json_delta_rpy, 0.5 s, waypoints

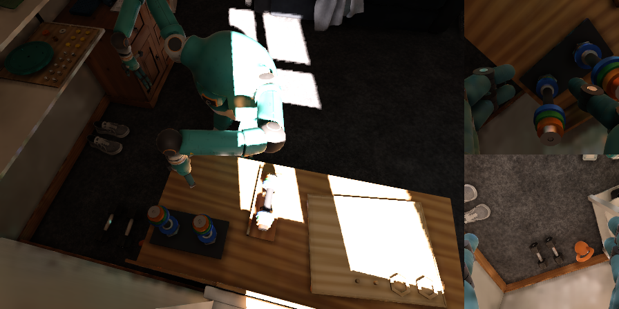R 225 -435 190, 0 -1 -100, 0 100 -1, 126, tips 0 -75 146, 12 74 147, -12 74 147. L 543 191 342, -2 0 -100, 40 92 -1, 53, tips 0 36 145, 12 -34 146, -12 -35 146. Base. Camera 741 561 1181, -37 -30 -88, -57 82 -4

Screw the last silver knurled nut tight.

{"done": true}
